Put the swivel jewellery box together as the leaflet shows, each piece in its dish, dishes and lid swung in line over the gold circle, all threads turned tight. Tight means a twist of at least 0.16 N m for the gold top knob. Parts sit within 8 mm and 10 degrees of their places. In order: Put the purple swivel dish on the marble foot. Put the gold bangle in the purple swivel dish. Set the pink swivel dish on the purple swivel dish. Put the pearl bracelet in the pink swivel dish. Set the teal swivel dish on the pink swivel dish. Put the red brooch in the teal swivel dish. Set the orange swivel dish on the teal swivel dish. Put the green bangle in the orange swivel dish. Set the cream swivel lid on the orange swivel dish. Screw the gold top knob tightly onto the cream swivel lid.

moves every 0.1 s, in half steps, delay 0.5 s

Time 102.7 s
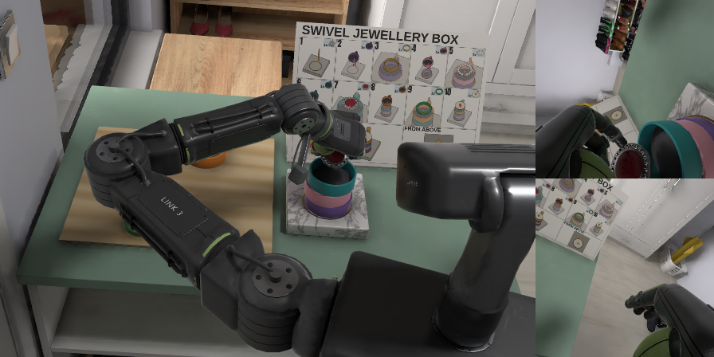C541 R625656443500600499529501596096t515488623i521606624m504606625r487607622l472604602e683632386 L547697503497579562400493504033t515486624i515420625m506455563r490457556l478459551e458663444

hold
L498498498
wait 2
L504510491
L505522485
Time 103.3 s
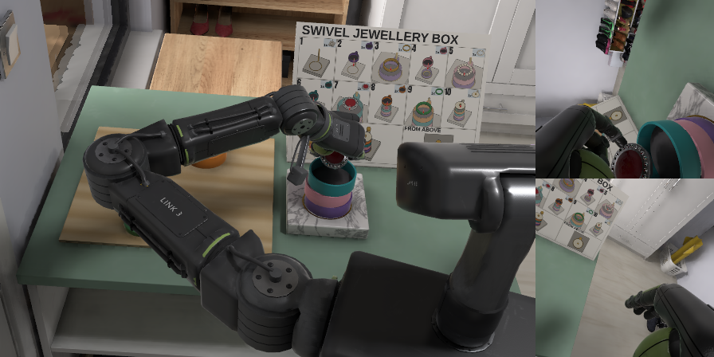C541 R625656443500600499529501596096t515488623i521606624m504606625r487607622l472604602e683632386 L547698503497579562400494504033t515486624i515420625m506455563r490457556l478459551e457663444

L502526488
L501524494
L501520496
L500518498
L500510498
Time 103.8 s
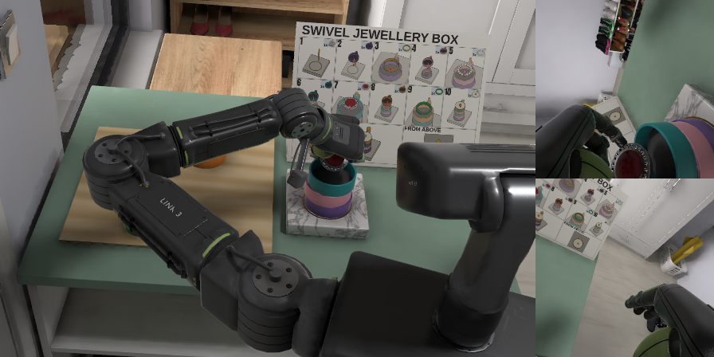C541 R625656443500600499529501596096t515488623i521606624m504606625r487607622l472604602e683632386 L547700502497579562400494504033t515486624i515420625m506455563r490457556l478459551e457664444

hold
hold
Lt500493499i501507499
Lt500498500i500502500
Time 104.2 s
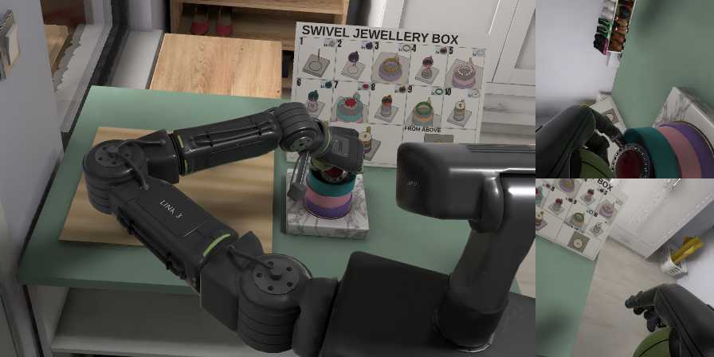C541 R625656443500600499529501596096t515488623i521606624m504606625r487607622l472604602e683632386 L547705501497579562400494504033t515486624i515420625m506455563r490457556l478459551e457665443

L500496498t500501500i500499500
Lt500503500i500497500
Lt500503500i500497500
hold
Li500497500
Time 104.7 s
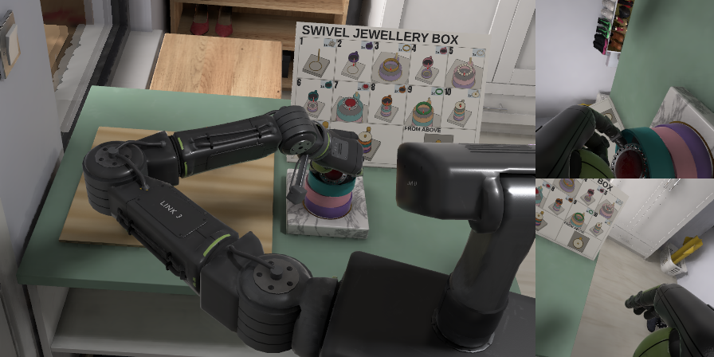C541 R625656443500600499529501596096t515488623i521606624m504606625r487607622l472604602e683632386 L547706501497579562400494504033t515486624i515421625m506455563r490457556l478459551e457666443

Li500497500
Lt501503500i500496500
hold
Lt501504500i500496500
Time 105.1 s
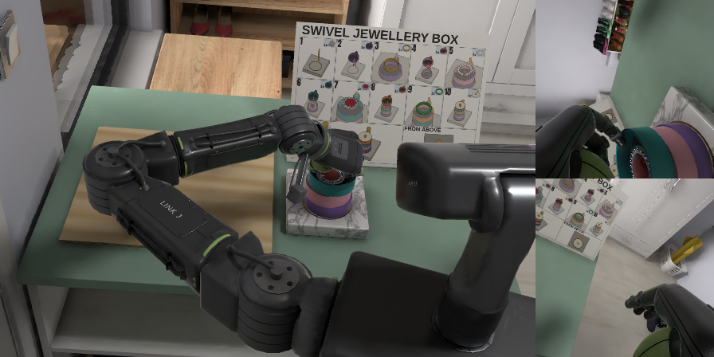C541 R625656443500600499529501596096t515488623i521606624m504606625r487607622l472604602e683632386 L547706501497579562400494504035t515488624i515419625m506455563r490457556l478459551e457666443

L500496498i500495500
L500494498t501505500
L500490498
L500486498i500496500
L501480496
L501472496t500499500i500501500m500501503r500501502l500501501
L500458498m500501507r500501504l500501503
L498446500t499498500i500503500m500502508r500503505l501503504
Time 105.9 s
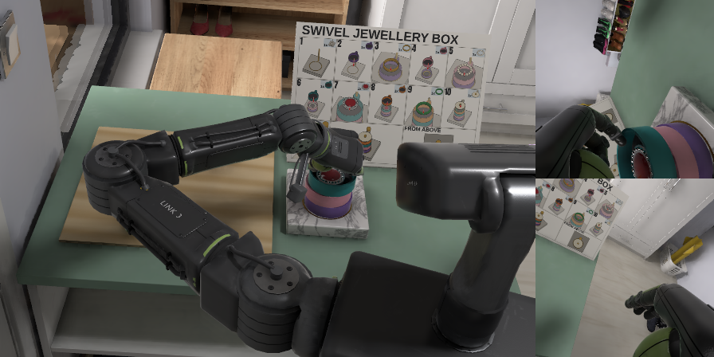C541 R625656443500600499529501596096t515488623i521606624m504606625r487607622l472604602e683632386 L547706501497579562400493504038t515489624i515417626m506455563r490457556l478459551e457666443

L489442504m500501507r500501506l501501506e500478498
L477448512m500500505e495480493
L461460523t500499500r500500504l500500502
L450474529t500506500i500493500l500500502
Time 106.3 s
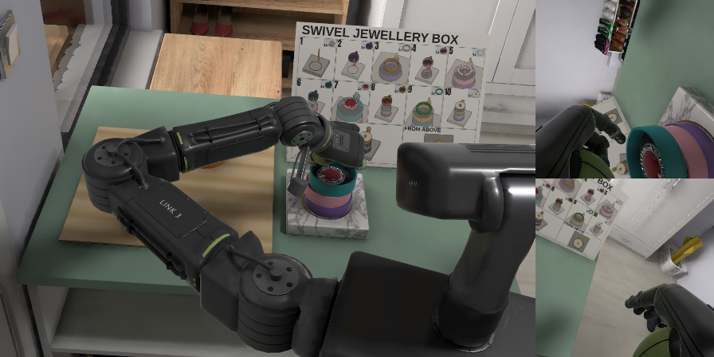C541 R625656443500600499529501596096t515488623i521606624m504606625r487607622l472604602e683632386 L547701501497579562400494504041t516492624i515414625m506456564r490458557l478459551e457665443

L445486532t500518500i500482500r500500502
L445496534500498502500t500521499i500480499
L444500536496490501500i500486498r500500501
L446504537490482498500
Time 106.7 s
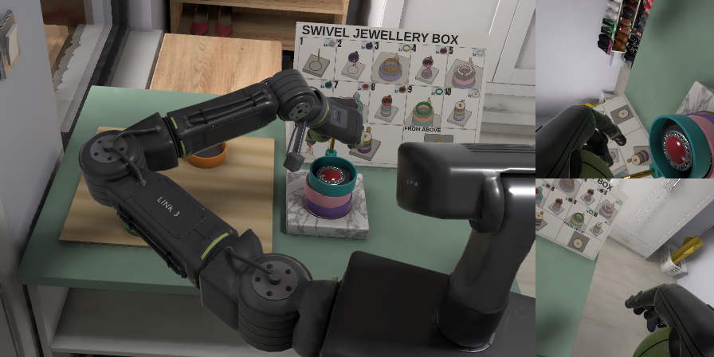C541 R625656443500600499529501596096t515488623i521606624m504606625r487607622l472604602e683632386 L544690504497579562400493504038t515490624i515417625m506457573r490459563l479461558e456661443

L447506535484476497500
L449508535480472496500t500501500
L448510537480468496500
L448512537481468494500e507494507
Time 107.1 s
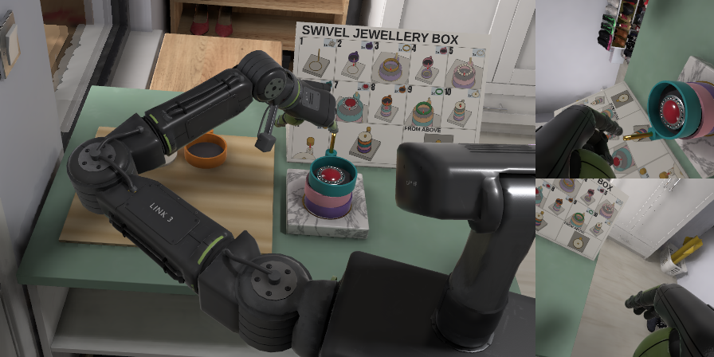C541 R625656443500600499529501596096t515488623i521606624m504606625r487607622l472604602e683632386 L532687512496579561400493503066t515509624i515398625m506457574r490459566l479461559e453662439

L450514535481470492500e508494510
L450516535481470492500e510498510
L449520533481470490500e510500510
L449520533483468491500
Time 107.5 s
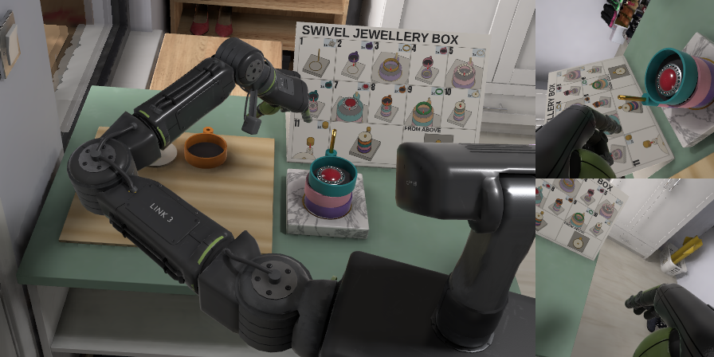C541 R625656443500600499529501596096t515488623i521606624m504606625r487607622l472604602e683632386 L519690520488587549401495484070t515512623i515396624m506457574r490460566l479461559e453662439

L449520535484468489500
L451526533484470487500
L451528533486470487500
L451532531486470487500
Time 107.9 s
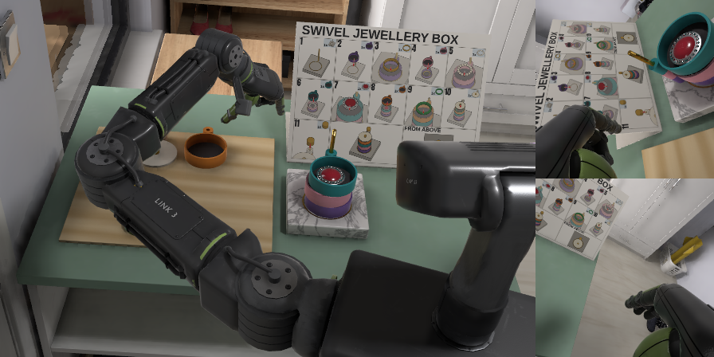C541 R625656443500600499529501596096t515488623i521606624m504606625r487607622l472604602e683632385 L507694528484594531408496462070t515512623i515396624m506457574r490460566l479461559e455661442

L456534528487470485500
L458540527488472486500
L465546522490476488500
L472550517494482491500
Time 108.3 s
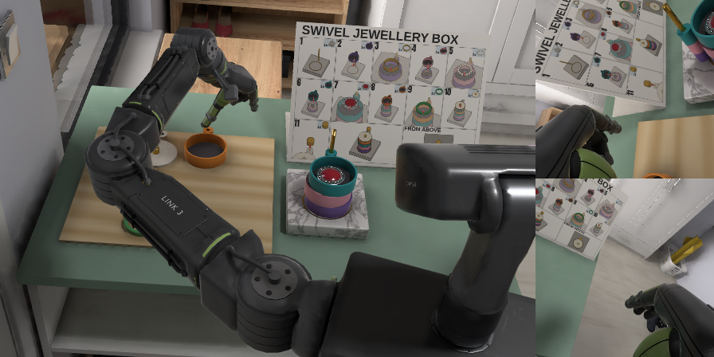C541 R625656443500600499529501596096t515488623i521606624m504606625r487607622l472604602e683632385 L496701535487598515419498441070t515512623i515396624m506457574r490460566l479461559e458662445

L484544509497490495500
L494534501500496498500
L500516498
hold
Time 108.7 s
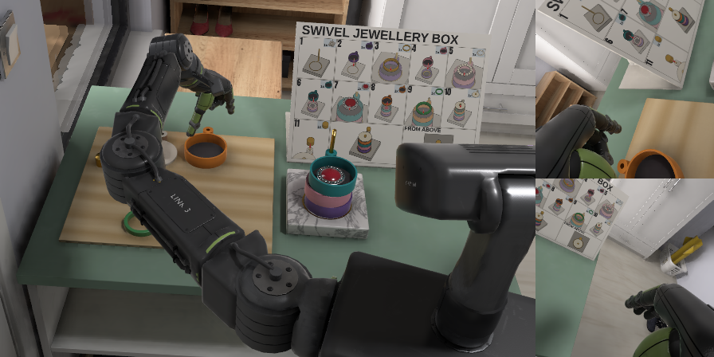C541 R625656443500600499529501596096t515488623i521606624m504606625r487607622l472604602e683632385 L486710541496600502434499425070t515512623i515396624m506457574r490460566l479461559e462665449

L502496498
hold
L502498498
L504512499
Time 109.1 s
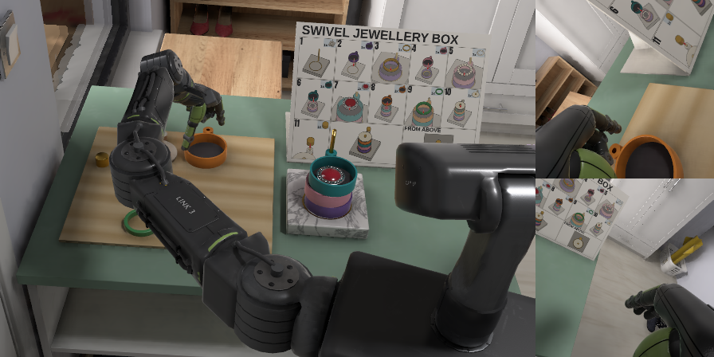C541 R625656443500600499529501596096t515488623i521606624m504606625r487607622l472604602e683632385 L483719543500600500439500421070t515512623i515396624m506457574r490460566l479461559e465669451

L504526501
L504534501
L502534500
L500528498
L500518498e504502501
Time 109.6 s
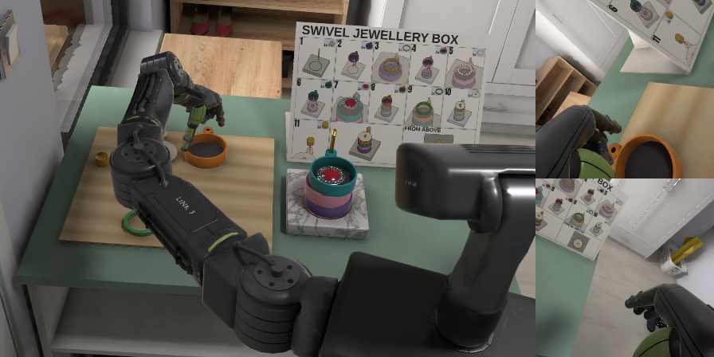C541 R625656443500600499529501596096t515488623i521606624m504606625r487607622l472604602e683632385 L483719543500600500439500421070t515512623i515396624m506457574r490460566l479461559e465670451

L501508496
hold
hold
Lt500493501i501500500
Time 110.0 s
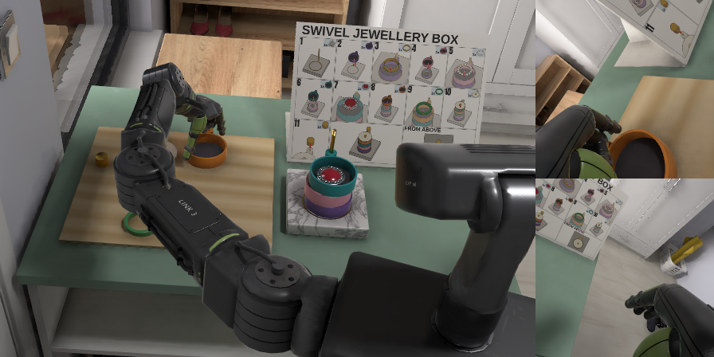C541 R625656443500600499529501596096t515488623i521606624m504606625r487607622l472604602e683632385 L484727544500600500439500421070t515512623i515396624m506457574r490460566l479461559e466673452

Lt500489503i500506502
Lt500477504i500522504m500500498r500500498l500500499
Lt501463504i501537503m500500497r500500497l501500497
Lt501463503i502539503m500500497
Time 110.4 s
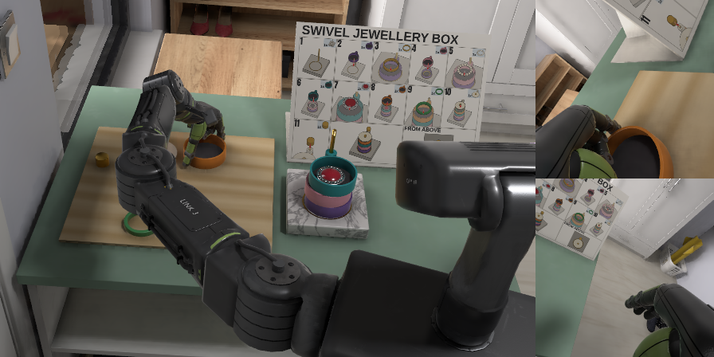C541 R625656443500600499529501596096t515488623i521606624m504606625r487607622l472604602e683632385 L484730544500600500439500421071t515512623i515396624m506457574r490460566l479461559e466673452

Lt501462501i502539501m500500497r500500497
Lt501461500i502539500m500500497r500500497l501499498
Lt502460500i502541500m500500497l500500498
Lt501460499m500500497r500500497l500500498
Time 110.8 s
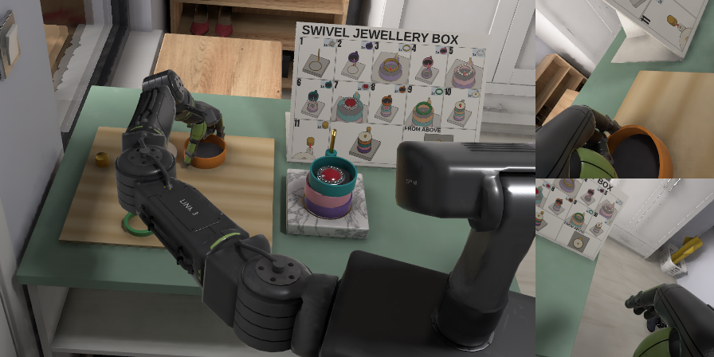C541 R625656442500600499529501596096t515488623i521606624m504606625r487607622l472604602e683632385 L484730544500600500439500421063t515506625i515400625m506457573r490460565l478461559e466673452

L500496498m500500497l500500498
L500480498m500500497r500499497l500499498
L505460495
L519436487t502460500m500499498l500499498
L533422476m500499498r499499498
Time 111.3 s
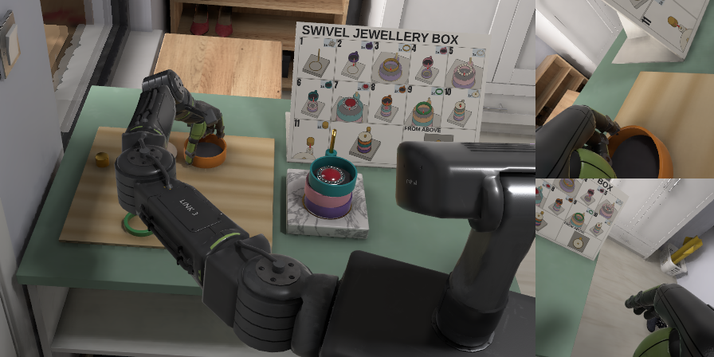C541 R625656443500600499529501596096t515488623i521606624m504606625r487607622l472604602e683632385 L484729544501600501439501421059t515504625i515403626m506457568r490460561l479460555e466673452

L551418465
L564422455
L570432452m500499499r500498499l500499500
L575436449e485474483
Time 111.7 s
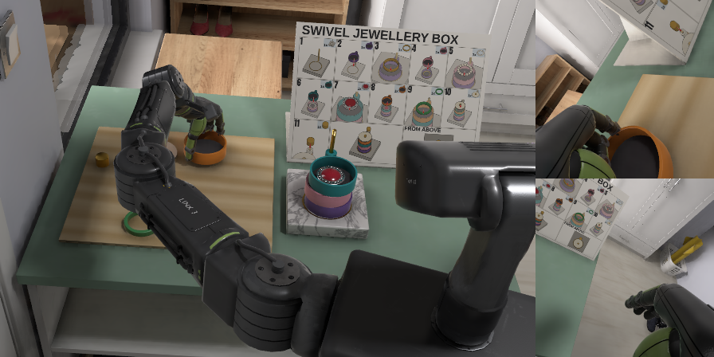C541 R625656443500600499529501596096t515488623i521606624m504606625r487607622l472604602e683632385 L484726544500600500439500421058t515504625i515403626m506457565r490459558l479460553e466672451

L579440448e492474490
L579444448e498482498
L582448446e502484500
L584452445e509478506
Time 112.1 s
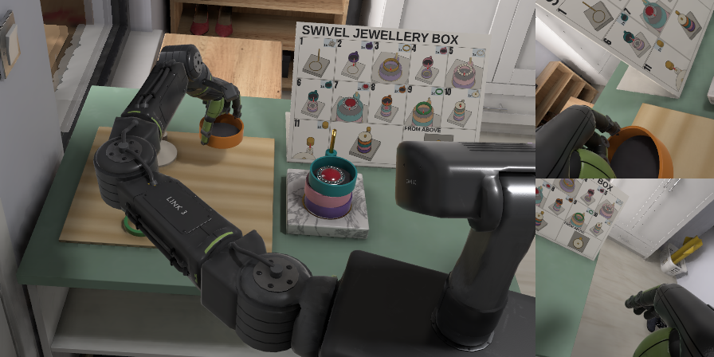C541 R625656442500600499529501596096t515488623i521606624m504606625r487607622l472604602e683632385 L494709537500600500439500421059t515504625i515403626m506456563r490458556l478459551e459665446

L586454443
L584456443
L584462445t503459500
L582472446
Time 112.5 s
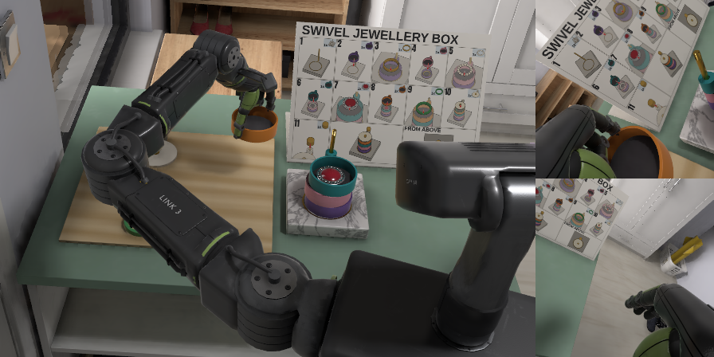C541 R625656443500600499529501596096t515488623i521606624m504606625r487607622l472604602e683631385 L511696526500600500439500421060t515504625i515403626m506455562r490457556l478458551e457661444

L568484454
L551494465
L531508477
L514518488
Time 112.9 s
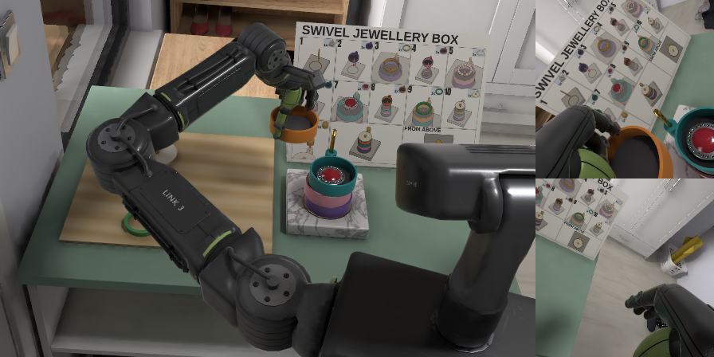C541 R625656443500600499529501596096t515488623i521606624m504606625r487607622l472604602e683632385 L530687514500600501439500421060t515504625i515403626m506455562r490457556l478458551e460656445

L505514495
hold
hold
hold
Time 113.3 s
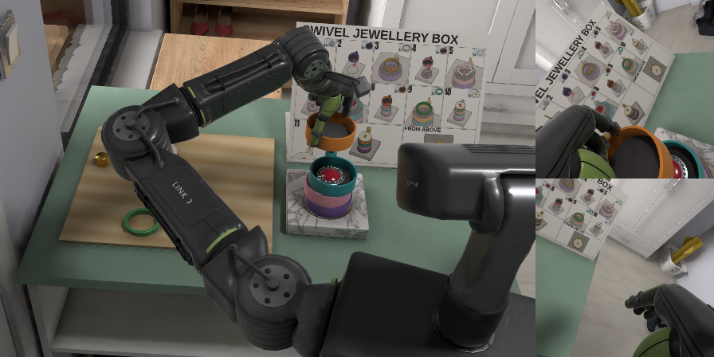C541 R625656443500600499529501596096t515488623i521606624m504606625r487607622l472604602e683632386 L545683504500600500439500421060t515504625i515403626m506455562r490457556l478458551e464653449

L500502500500500498500
L502510502502500498500
L502514502504500499500e496500497
L500514500
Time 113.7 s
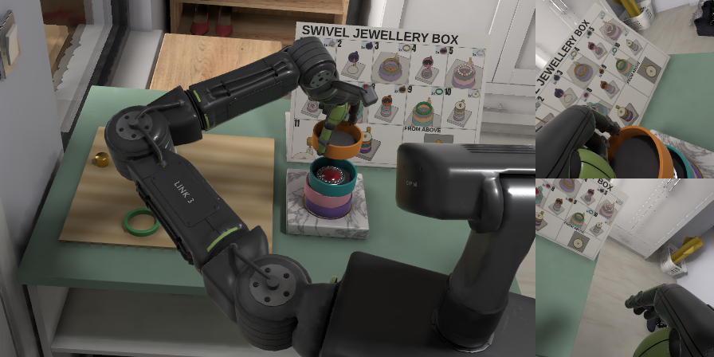C541 R625656443500600499529501596096t515488623i521606624m504606625r487607622l472604602e683632386 L547686503500600500439500421060t515504625i515403626m506455562r490457556l478458551e465654450

L501512496
L501512496
L500512498
L500512498
L500506498
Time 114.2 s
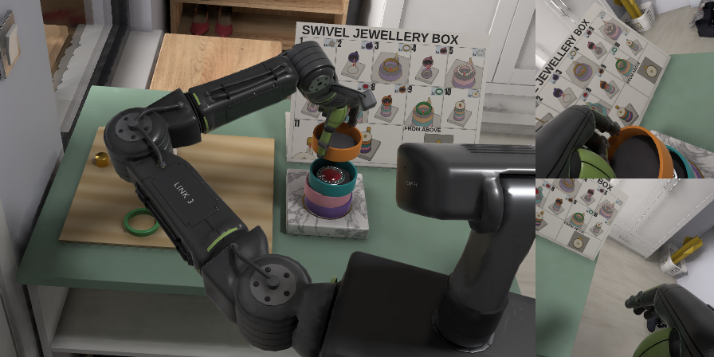C541 R625656443500600499529501596096t515488623i521606624m504606625r487607622l472604602e683632385 L547689504501600502439502421060t515504625i515403626m506455562r490457556l478458551e464655449

hold
hold
hold
hold
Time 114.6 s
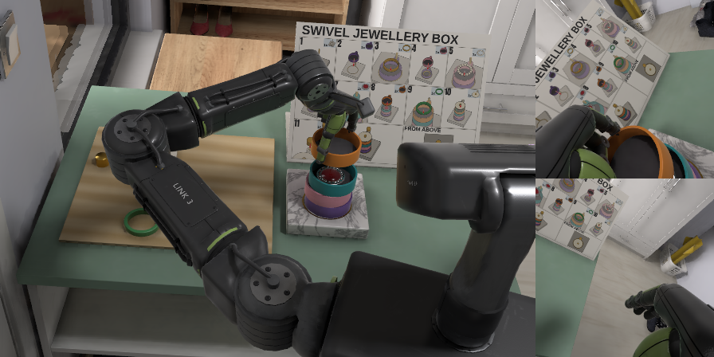C541 R625656443500600499529501596096t515488623i521606624m504606625r487607622l472604602e683632385 L547692504501600502439502421060t515504625i515403626m506455562r490457556l478458551e464656449

L500510498
L500524498
L500534498
L498534498
L498526498
L500516498t502469501i500530501
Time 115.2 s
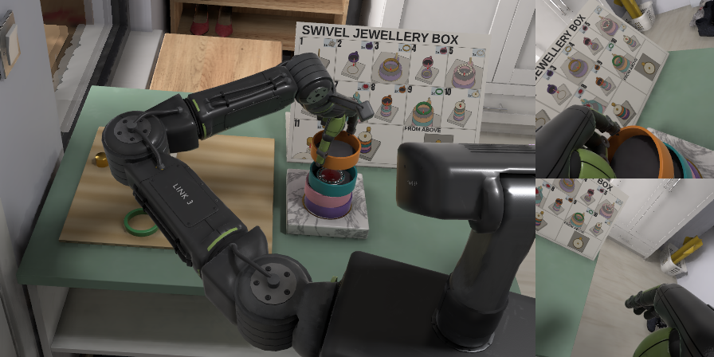C541 R625656443500600499529501596096t515488623i521606624m504606625r487607622l472604602e683632385 L547693504501600502439502421060t515504625i515403626m506455562r490457556l478458551e464656449

L502508498t501490502i500510502
Lt500501500i500499500
Lt500503500i501497500
Lt500503499i501497499
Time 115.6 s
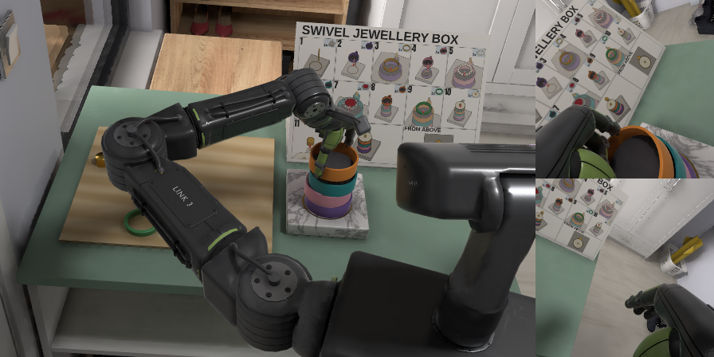C541 R625656443500600499529501596096t515488623i521606624m504606625r487607622l472604602e683632385 L547701504501600502439502421060t515504625i516403626m506455562r490457556l478458551e463660449

Lt500504499i501496499m500501505r500502503l501502502
Lt499503499i500496498m500501506r500501503l501503503
Lt500502499i500495498m500500506r500502507l500501504
Li500495498m500500506r500501504l500501503
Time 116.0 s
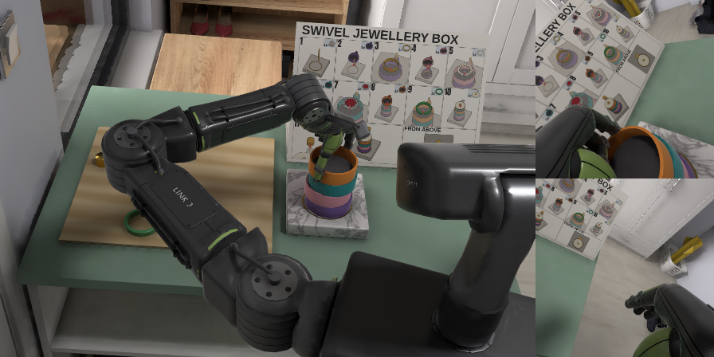C541 R625656442500600500529501596096t515488623i521606624m504606625r487607622l472604602e683632385 L547702504501600502439502421065t516507624i515400626m506455562r490457556l478458551e463660449

Lt500499500m500500505r500500502
Lt499500500i500495498m500501505r500500502l500500502
Li500498499
Ll501500502
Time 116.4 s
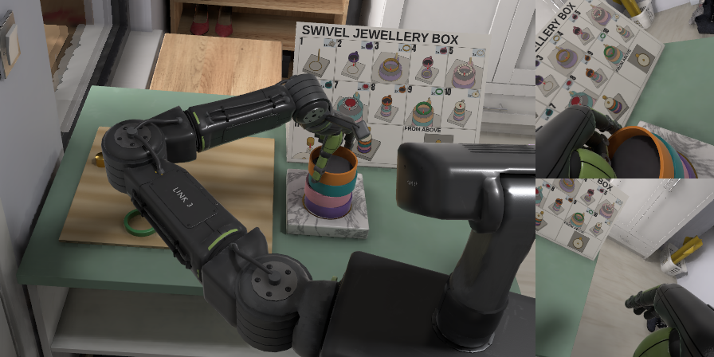C541 R625656443500600499529501596096t515488623i521606624m504606625r487607622l472604602e683632386 L547703504501600502439502421071t515512623i516397625m506456567r490458559l479461553e463660449

Lr500500502l501500502
hold
Ll500500502
Lr500501501
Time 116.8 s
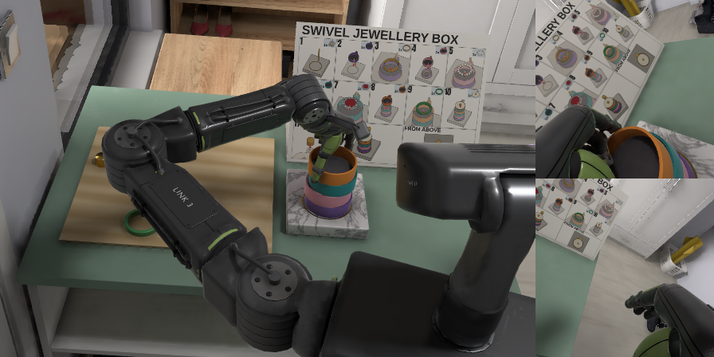C541 R625656443500600499529501596096t515488623i521606624m504606625r487607622l472604602e683632385 L547703504501600502439502421072t515512623i516395624m506456573r490459563l478461556e463660449

Li499495498
hold
hold
Li500498499
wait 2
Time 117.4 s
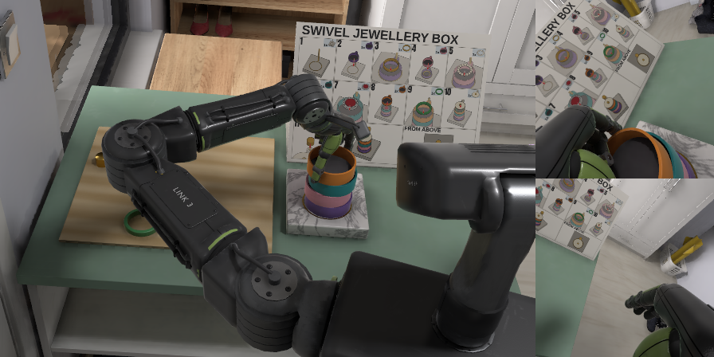C541 R625656443500600499529501596096t515488623i521606624m504606625r487607622l472604602e683632385 L547703504501600502439502421071t515513623i516397625m506456574r490460566l479461560e463660449

Li500497499
hold
hold
hold
hold
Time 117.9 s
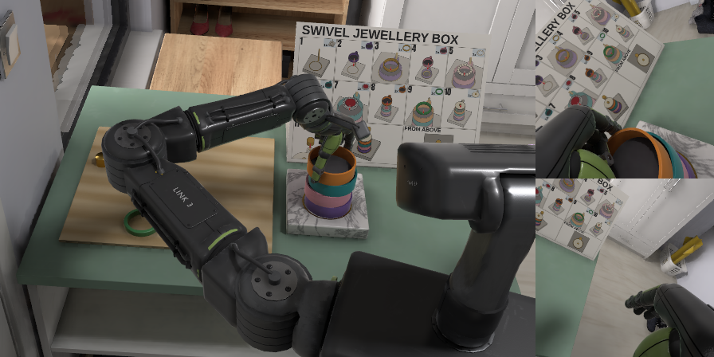C541 R625656443500600499529501596096t515488623i521606624m504606625r487607622l472604602e683632385 L547703504501600502439502421071t515513623i515397625m506456574r490460566l479461560e463660449

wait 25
L500492498
L500484498
L500474498
L500466498
L500454498
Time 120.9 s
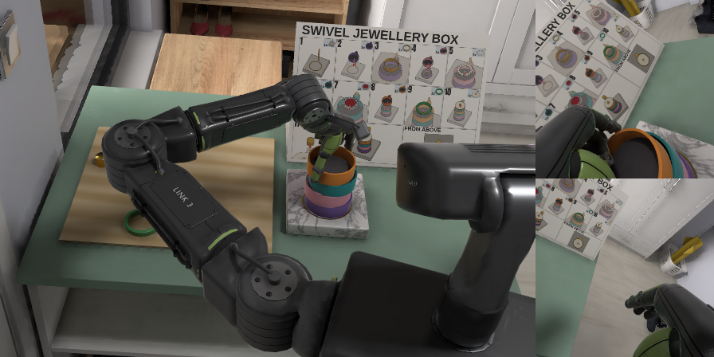C541 R625656443500600499529501596096t515488623i521606624m504606625r487607622l472604602e683632385 L547703504501600502439502421072t515513623i515395624m506456574r490460566l479461560e463660449

L496444497
L485446493e492478490
L468454488
L440468482
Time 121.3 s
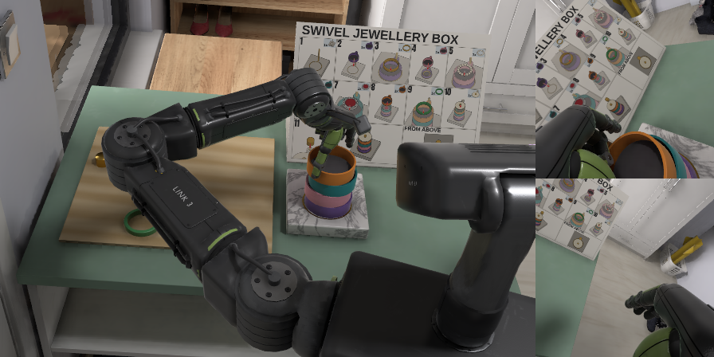C541 R625656443500600499529501596096t515488623i521606624m504606625r487607622l472604602e683632385 L547699504501600502439502421072t515513623i515395624m506456574r490460566l479461560e463659449

L417480478t500489502i500506502
L403492475t500482502i500512502
L397502474i500512501
L399512475t500488500i500510500
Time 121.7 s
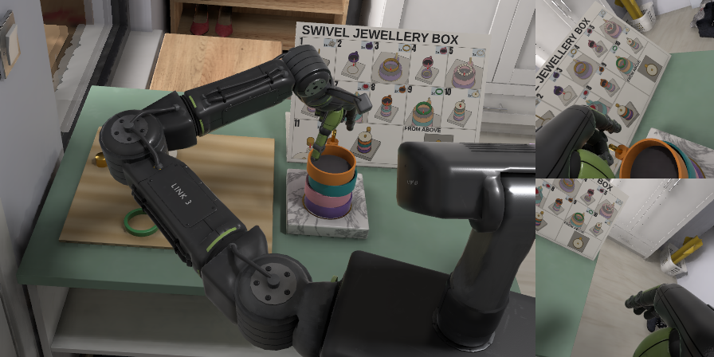C541 R625656443500600499529501596096t515488623i521606624m504606625r487607622l472604602e683632385 L544688503501600502439502421072t515513623i515395624m506456574r490460566l479461560e463655448

L401516475t500489500i500508499
L401520475498500502500t500489500i500510500
L401522475t500494500i500511500
L401526475t500497500i500505500
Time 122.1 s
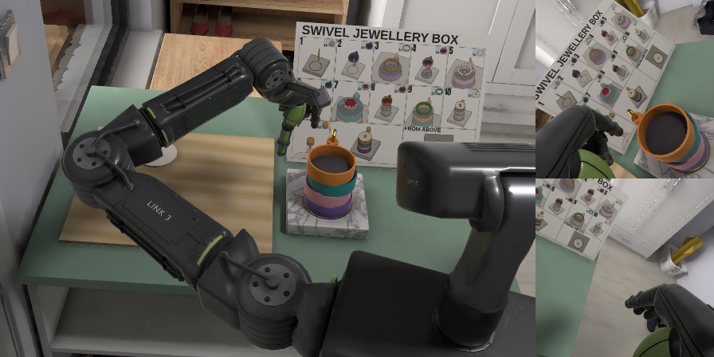C541 R625656442500600499529501596096t515488623i521606624m504606625r487607622l472604602e683632385 L526685499501600502439503421055t515500625i515405626m506456574r490460566l479461560e452658438

L401528475t500498500i500504500
L403534475498500502500i500502500e484524434
L405536476t501493499i501510499m500500499r500500499l500500499e489524441
L407540476t501500500i500502500m499500500r500500501l501500500e492518448
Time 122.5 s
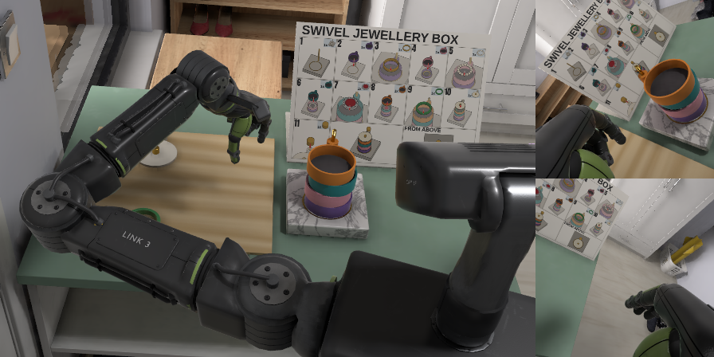C541 R625656443500600499529501596096t515488623i521606624m504606625r487607622l472604602e683632386 L503689493501600501439502421035t515487625i515416626m506456574r490460566l479461560e442663421

L409544476t501500500i500499500r500500501e494512448
L411552477t500502500m500500501r500500501e496514455
L418556480500500502500e499514465
L436560486
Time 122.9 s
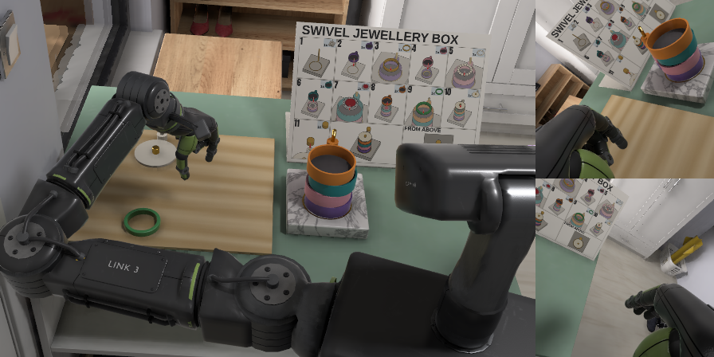C541 R625656442500600499529501596096t515488623i521606624m504606625r487607622l472604602e683632386 L481697488501600501439501421030t515484625i515422626m506456574r490460566l479461560e436668405

L453560489
L477548494
L493536497
L500518500
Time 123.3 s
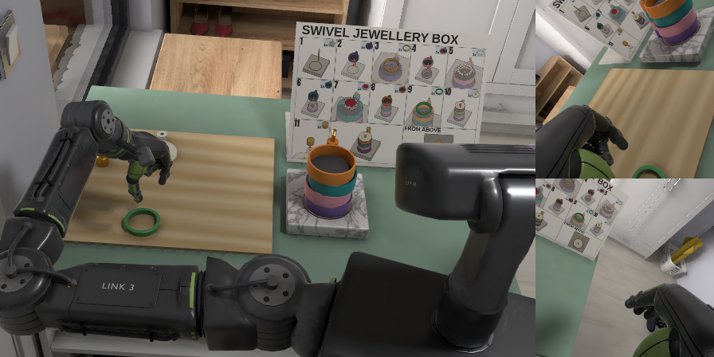C541 R625656442500600500529500596096t515488623i521606624m504606625r487607622l472604602e683632385 L461707483501600500439501421028t515483624i515423626m506456574r490460566l479461560e435672393

hold
hold
hold
hold
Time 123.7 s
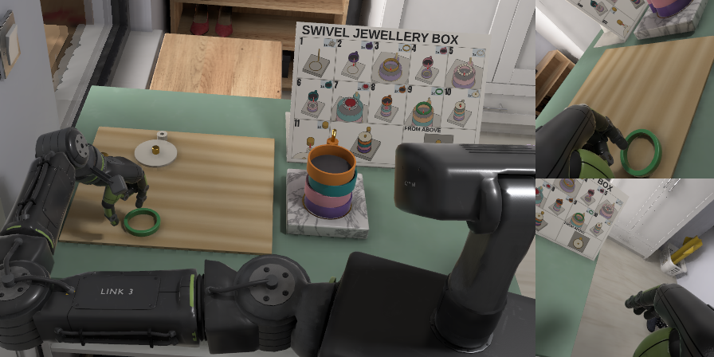C541 R625656442500600500529500596096t515488623i521606624m504606625r487607622l472604602e683632385 L452720481500600500439500421028t515483624i515423626m506456575r490460566l479461560e435673389

hold
L504496501
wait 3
L504512503t500489500i500512500
L505526505t500496500i500504500m500500499r500500499
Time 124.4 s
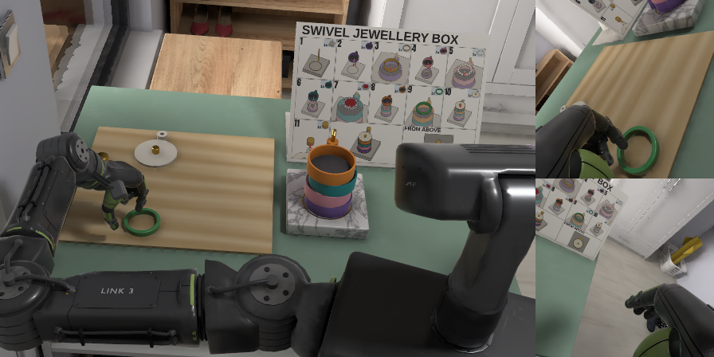C541 R625656442500600500529500596096t515488623i521606624m504606625r487607622l472604602e683632385 L452721481500600500439500421028t515483624i515423626m506456575r490460566l479461560e435673389

L504534503t500496500i500504500
L502536500t500497500i500505500
L502528498
L502518498m500500501
L502508500t499500500
